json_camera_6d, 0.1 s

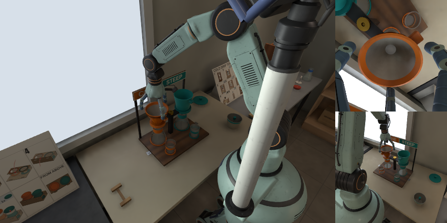R -56 -16 945, 0 77 64, -56 53 -64, 134, tips 0 -77 146, 64 37 147, -64 37 147. Base. Camera 841, 0 -77 -64
{"arm": {"position": [-0.056, -0.016, 0.945], "rotation": [0.829, 0.360, -0.428, -0.559, 0.532, -0.636], "gripper": 0.134, "thumb": [0.000, -0.077, 0.146], "index": [0.064, 0.037, 0.147], "middle": [-0.064, 0.037, 0.147]}, "base": [0.000, 0.000, 0.000]}

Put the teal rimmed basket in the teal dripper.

{"arm": {"position": [-0.056, -0.025, 0.938], "rotation": [0.829, 0.360, -0.428, -0.559, 0.532, -0.636], "gripper": 0.133, "thumb": [0.000, -0.075, 0.146], "index": [0.065, 0.037, 0.147], "middle": [-0.064, 0.037, 0.147]}, "base": [0.000, 0.000, 0.000]}
